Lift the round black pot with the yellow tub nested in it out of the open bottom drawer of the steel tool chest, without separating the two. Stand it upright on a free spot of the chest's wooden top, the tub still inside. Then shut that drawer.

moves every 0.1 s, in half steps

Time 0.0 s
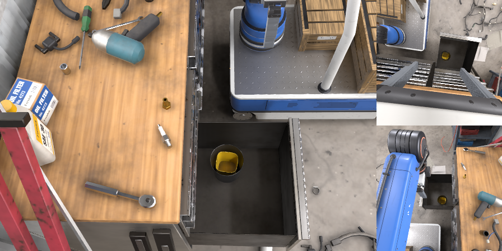C564 R536696413500600501495501400128

R501498501
R500510497
R497532489500500500491
R491560480500500503500
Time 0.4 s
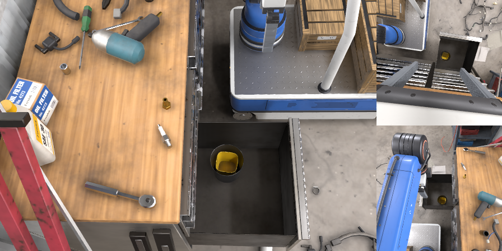C564 R535701411500600501495501400128

R487582473502502507476
R484596470503502508500
R484602468503504508485
R483602469502504510500
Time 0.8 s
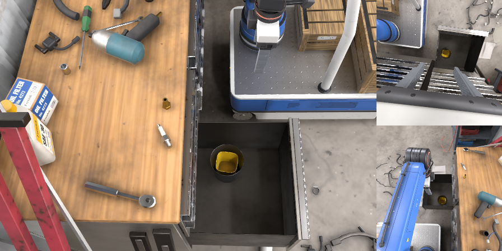C564 R531723404494600504493503400089

R483602469503504511484
R483602469503502511500
R483604466503502511485
R481602468502504510500
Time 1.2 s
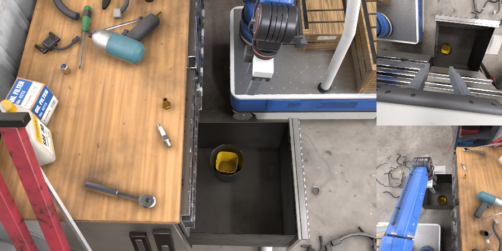C564 R527746397486599507490506401058

R483602469502504510485
R483602469502502513500
R483602469502502513485
R483602469502504510500
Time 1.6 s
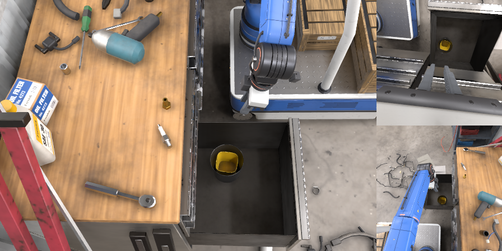C564 R522769390478597510487507401028

R483602469502504510494
R483602469502504513500
R481602471502502513500
R483602472502502510500
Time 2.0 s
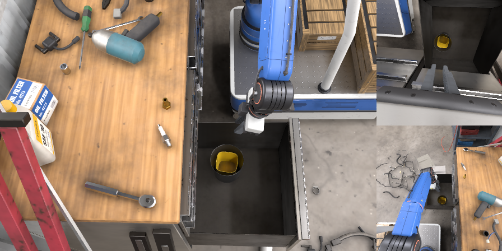C564 R518790384472595512485508402022

R484602473502502510500
R484604473500502511500
R483604475500504511500
R483604478502504510500
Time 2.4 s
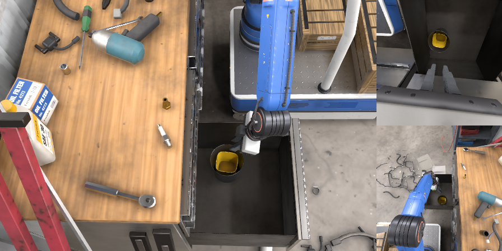C564 R514816377464592515481509402022

R484604479502502510500
R484604482
R486606483499500504500
R487608490
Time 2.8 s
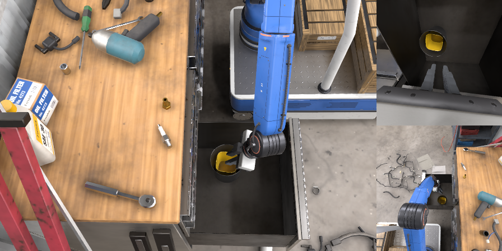C564 R510840373460590517480509402022

R489608497
R490598502
R492584503
R494562503
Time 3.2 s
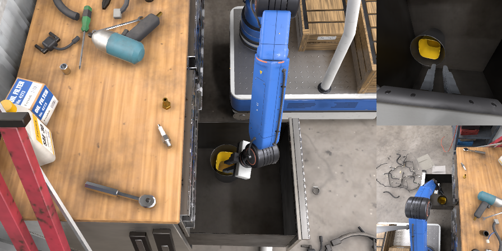C564 R508861373460590516480509402022

R497542503
R499522501
R499506501
hold
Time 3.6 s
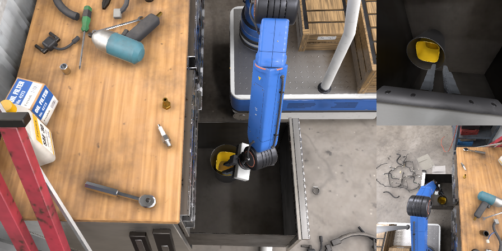C564 R507866374460590516480508402022

hold
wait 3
R501492501
hold
hold
